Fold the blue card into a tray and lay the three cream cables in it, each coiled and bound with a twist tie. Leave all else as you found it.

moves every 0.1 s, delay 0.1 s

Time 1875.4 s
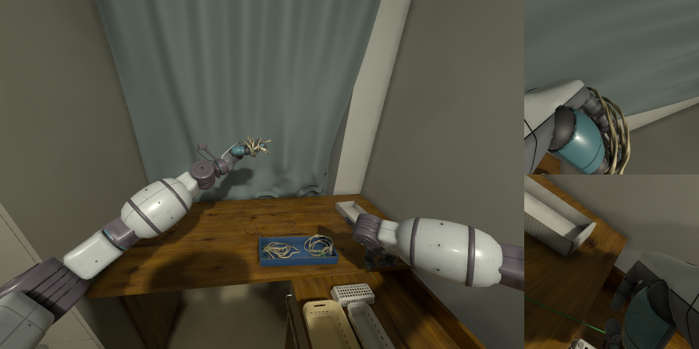C523 R614654372500600499599500516005t524540633i526577636m509555592e652569280 L499545422597474500500500400007t522455652i530427654m506428654e383595308 E500524

hold
hold
hold
hold
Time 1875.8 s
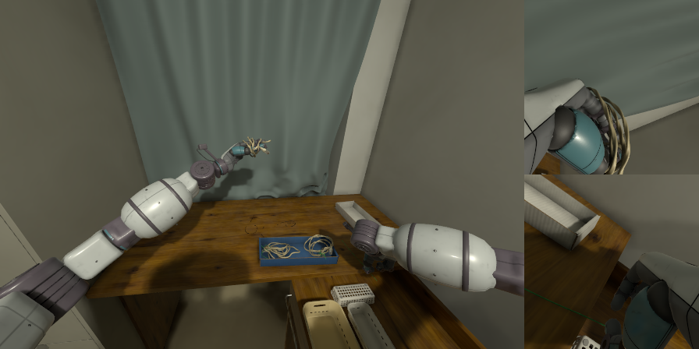C523 R614660372500600500599500516005t524540633i526577636m509554593e651571280 L499545422597474500500500400007t522455652i530427654m506428654e383595308 E500524

hold
hold
hold
hold
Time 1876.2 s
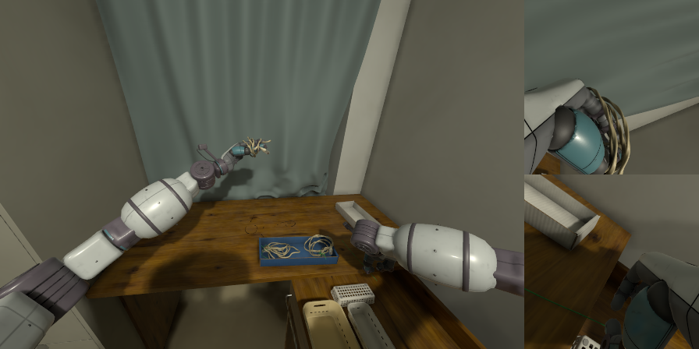C523 R614660372500600500599500516005t524540633i526577636m509554593e651570280 L499545422597474500500500400007t522455652i530427654m506428654e383595308 E500524

hold
R501499500
hold
hold
hold
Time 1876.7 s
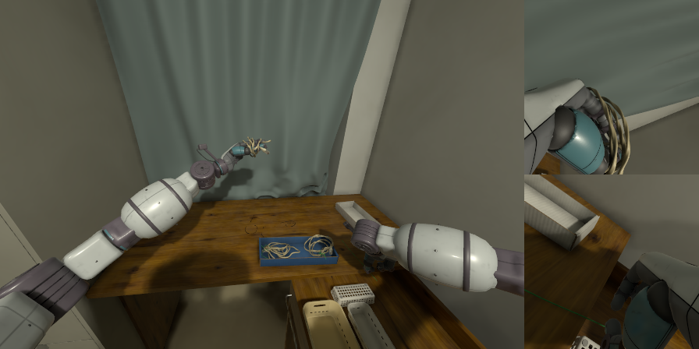C523 R614660372500600500599500516005t524540633i526577636m509554593e652570280 L499545422597474500500500400007t522455652i530427654m506428654e383595308 E500524

R500480500
R500460500
R499448501
R497452500500499501500t500502500i500499500e505481497
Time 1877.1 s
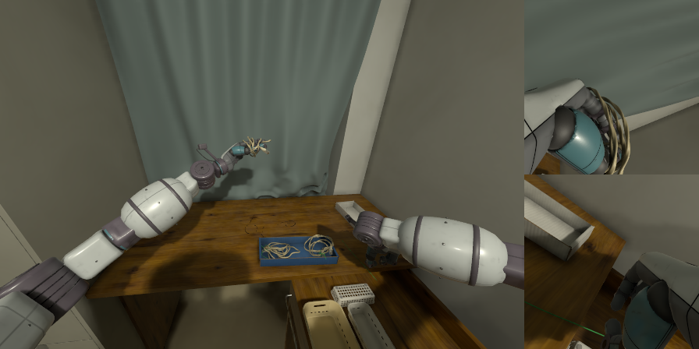C524 R614649372500600500599500516005t524540633i526577636m509554593e653568278 L499545422597474500500500400007t522455652i530427654m506428654e383595308 E500524

R495454503501498502500t500505500i500495500
R492456505502496504500
R486460507503493506500t500504500i500495500
R482463509504491508500t500503500i500495500
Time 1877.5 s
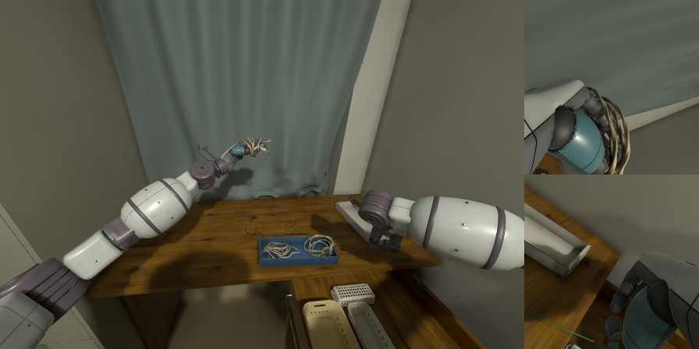C524 R611630373496600502598503520000t524544633i527573636m509554593e655561276 L499545422597474500500500400007t522455652i530427654m506428654e383595308 E500524

R478465511505490510500t500503500i500495500e504488494
R475468513506488511500t500503500i500495500e504489494
R474469514507487512500t500504500i500497500e504491494
R473471514507487513500t500504500
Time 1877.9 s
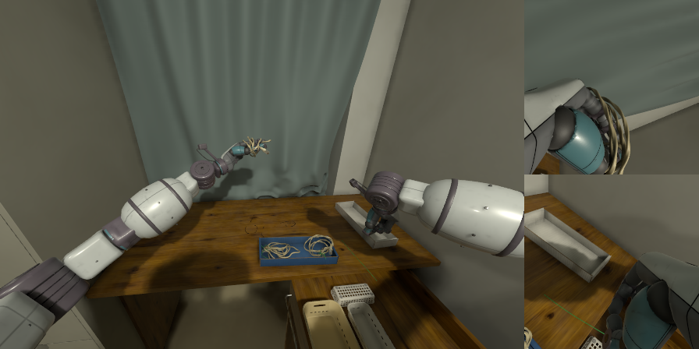C523 R601616379482598508592514536000t524548633i527567636m509554593e657556274 L499545422597474500500500400007t522455652i530427654m506428654e383595308 E500524

R473469514507487513500t500501499i500498499
R473469514507487513500t501504498i501494497m500500498
R473470514507487513500t501501499i501496498m500499496
R473470515507488513500
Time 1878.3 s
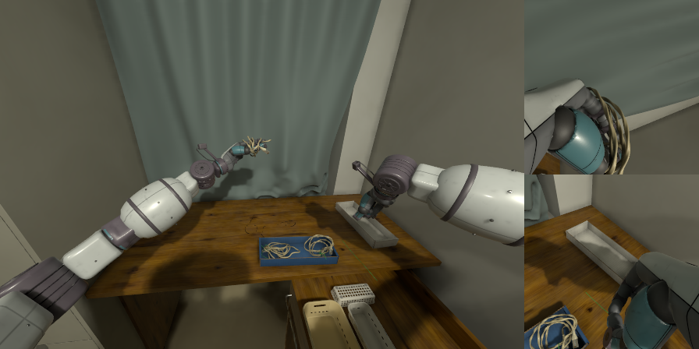C523 R589602384463592512580525554000t524549633i528565636m509554591e658554272 L499545422597474500500500400007t522455652i530427654m506428654e383594308 E500524

R473470515507488513500i500498499m500500496
R473471515507487513500e498496503
R473472516507487513500i500499499m500501497
R472472516507487513500t500501499
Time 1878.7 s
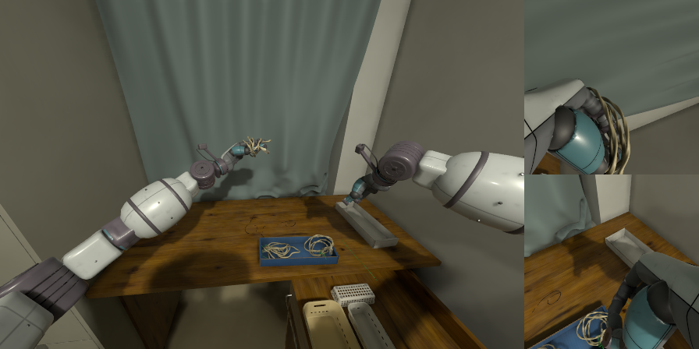C523 R578591390447584512566531569000t524549633i528565636m509554587e658553273 L499545422597474500500500400007t522455652i530427654m506428654e383595308 E500524

R471475516507487513500
R470476517507487513500
R469477518507488513500
R469478518507488513500e491505514
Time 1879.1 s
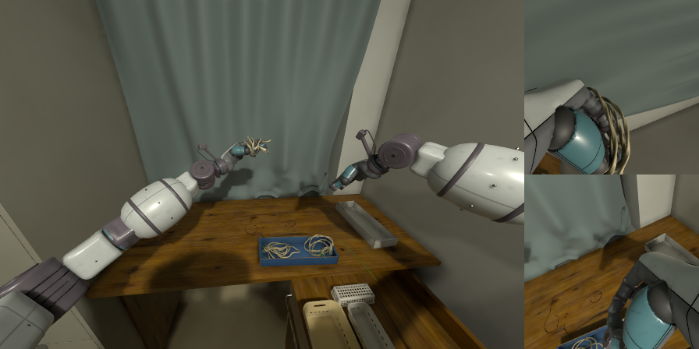C523 R564578397430571507543534584000t524549633i528566635m509554586e656554277 L499545422597474500500500400007t522455652i530427654m506428654e383595308 E500524

R467480519507487513500e489506517
R467480519508487513500
R466482519507488513500
R466482520507488513500
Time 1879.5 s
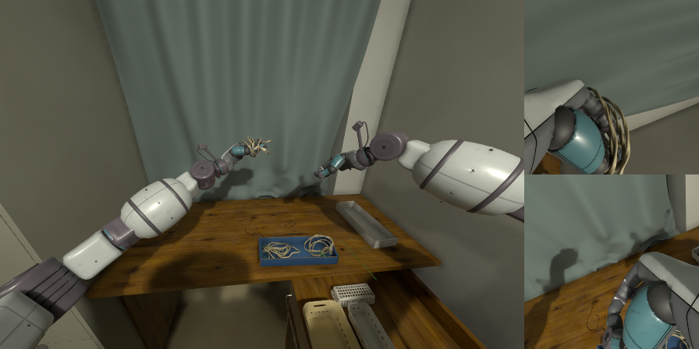C523 R551569403419559500523531592000t524549633i528565635m509554586e651557284 L499545422597474500500500400007t522455652i530427654m506428654e383595308 E500524

R465483520507488513500
R465484520507487513500
R464483520507487513500
R464483520507488512500e467518530
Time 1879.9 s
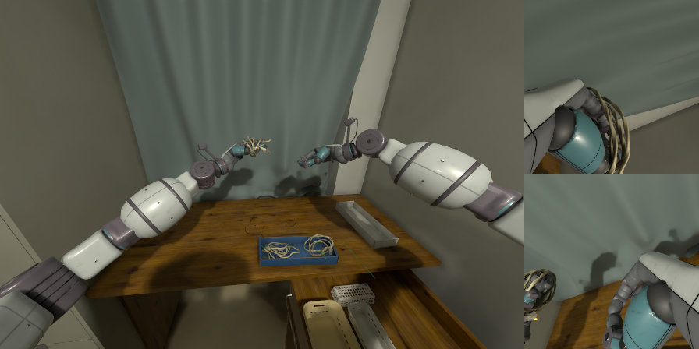C523 R535560412410543488498522597000t524549633i528565635m509554586e641563295 L499545422597474500500500400007t522455652i530427654m506428654e383595308 E500524

R465484519506489512500e465516529
R467483517506489511500
R469487514505491509500
R473490511504493507500
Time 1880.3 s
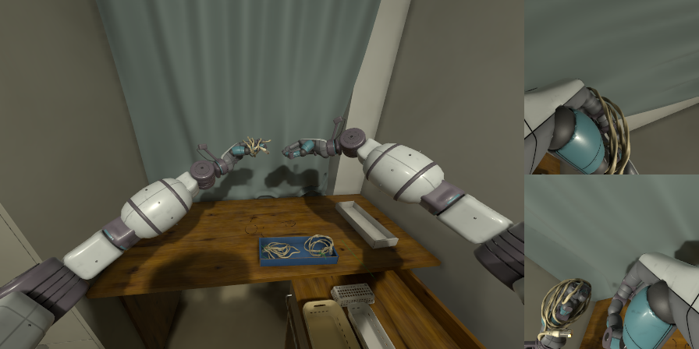C523 R520553419408530476478512597000t524549633i528565635m509554586e626570308 L499545422597474500500500400007t522455652i530427654m506428654e383595308 E500524

R477492506502496505500
R481494503501498503500
R484496500
R485497499
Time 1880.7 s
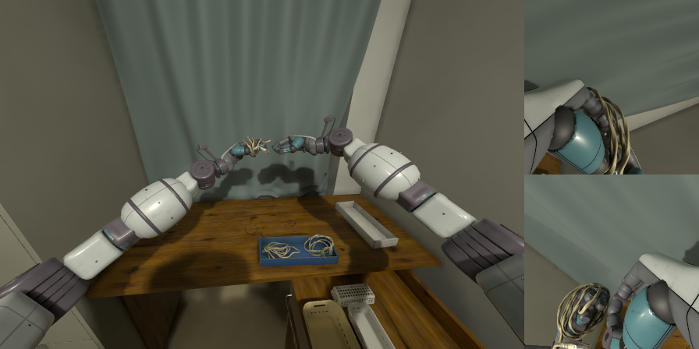C523 R511549422408526471472507596000t524549633i528566635m509554586e616573315 L499545422597474500500500400007t522455652i530427654m506428654e383595308 E500524

R491499499
hold
R500500500
hold
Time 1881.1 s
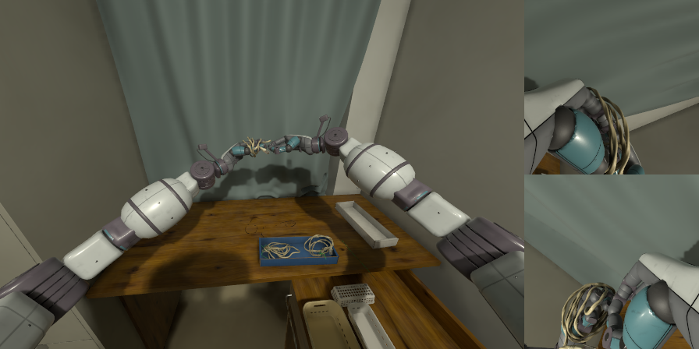C523 R508549422408526471472507596000t524549633i528565635m509554586e615573316 L499545422597474500500500400007t522455652i530427654m506428654e383595308 E500524

hold
R500500500
hold
R499497501
R497493501e500493502
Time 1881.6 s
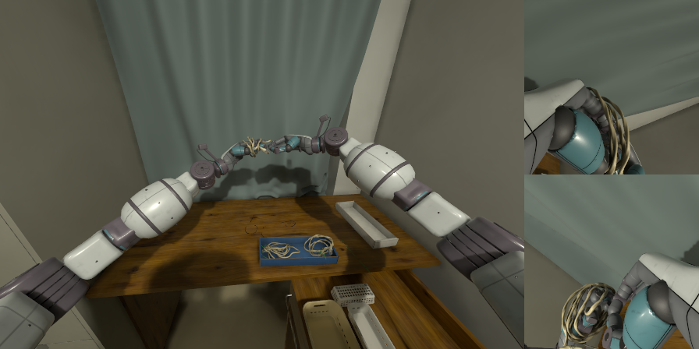C523 R508549422408526471472507596000t524549633i528565635m509554586e615573316 L499545422597474500500500400007t522455652i530427654m506428654e383595308 E500524

R496490501
R496489501
R496489501
R495489501t501505498i501495497
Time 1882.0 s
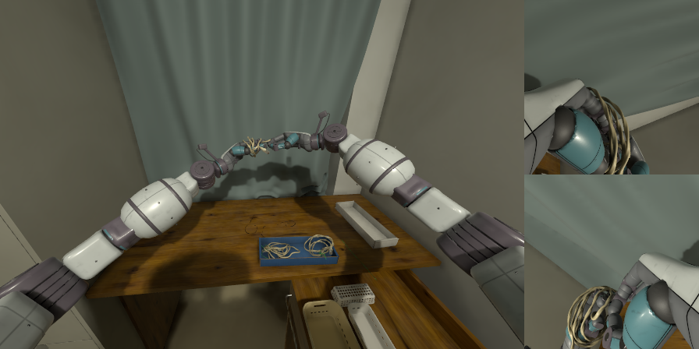C523 R506545422408525471472507596000t524549633i528566635m509554586e614570317 L499545422597474500500500400007t522455652i530427654m506428654e383595308 E500524

R495490501t502509496i502491495m500500498
R496489501t502510495i502490494m500500496
R496490501i502491495
R495491500i502490495m500500496
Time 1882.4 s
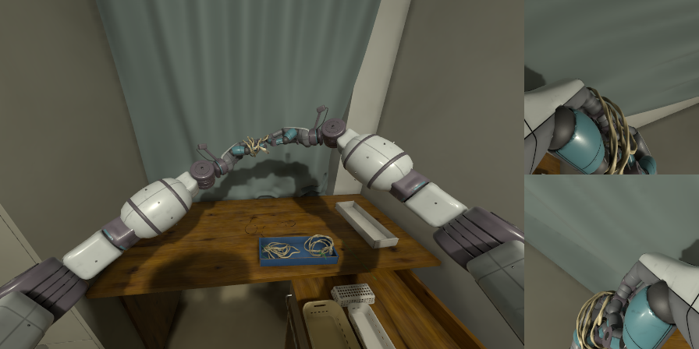C523 R505541422408526471472507596000t524550633i528565635m509554585e612568318 L499545422597474500500500400007t522455652i530427654m506428654e383595308 E500524

R493492500m500501497
R492493501
R490494502
R489495501t501509496m500501499
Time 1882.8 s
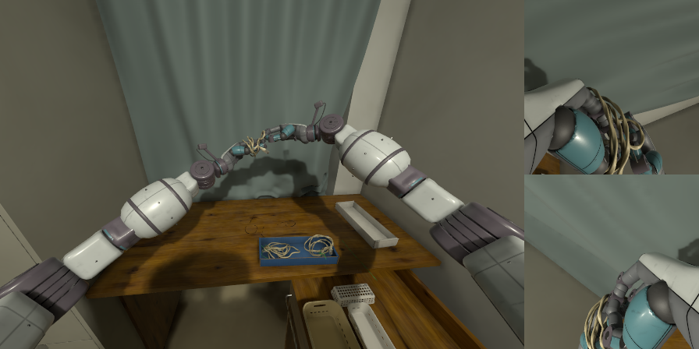C523 R502538422408525471472508596000t524550632i531563635m509555580e611566320 L499545422597474500500500400007t522455652i530427654m507428654e383595308 E500524

R492496500
R496498500
hold
hold
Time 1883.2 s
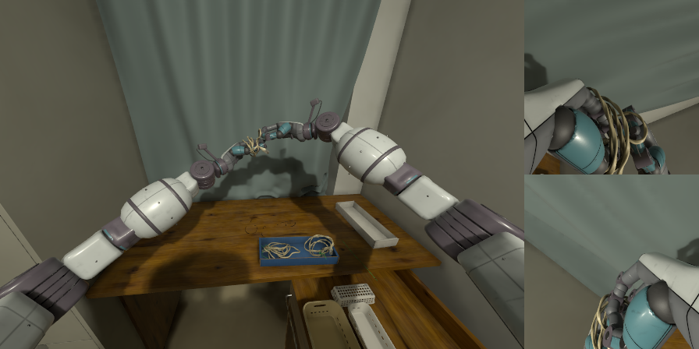C523 R499536423408525471472507596000t524550632i531563635m509556579e609565321 L499545422597474500500500400007t522455652i530427654m507428654e383595308 E500524

hold
hold
hold
hold
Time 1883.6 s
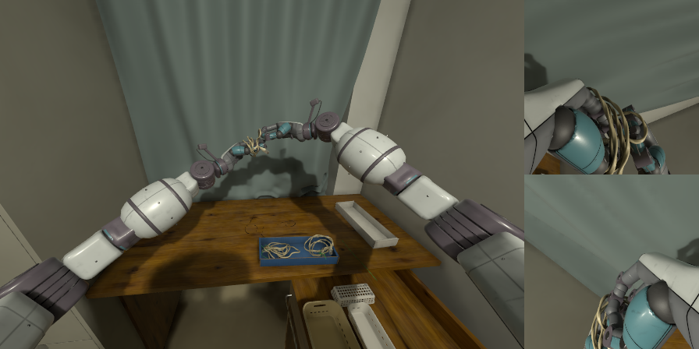C523 R499536423408525471472507596000t524550632i531563635m509556579e609565321 L499545422597474500500500400007t522455652i530427654m507428654e383595308 E500524

hold
hold
hold
R505494500
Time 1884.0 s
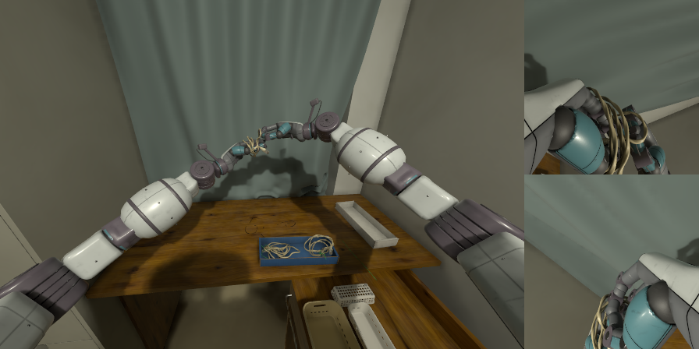C523 R499536423408525471472507596000t524550632i531563635m509556579e609565321 L499545422597474500500500400007t522455652i530427654m507428654e383595308 E500524

R510488500
R516488500e507491497
R520494500i499491494
R525499500
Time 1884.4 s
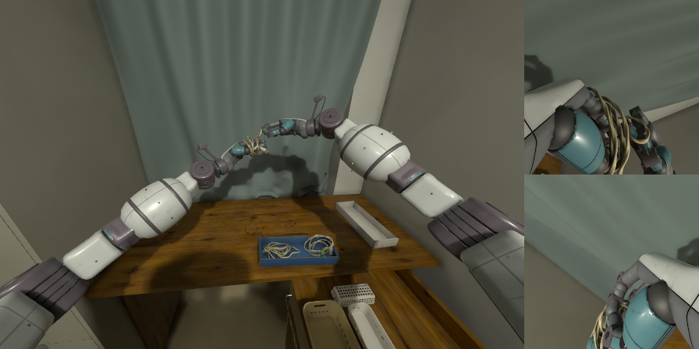C524 R501533423408525471472507596000t524550632i531563635m509556579e610563320 L499545422597474500500500400007t522455652i530427654m507428654e383595308 E500524

R526504500
R524510501
R520516501t502509496
R516522500i502492495
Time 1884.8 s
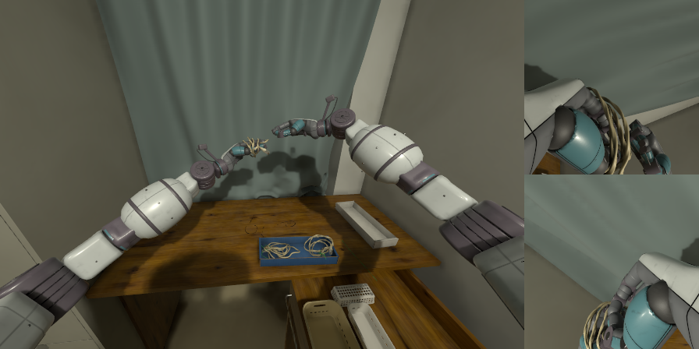C523 R512534423408525472473507596000t523550632i528564635m509556579e614565317 L499545422597474500500500400007t522455652i530427654m507428654e383595308 E500524

R514524500t501505498i501496497m500501497e509512492
R512526500t501500500i500500499e508512493
R511525500t500499500i499501500m500499501e506512493
R507516500m500498505
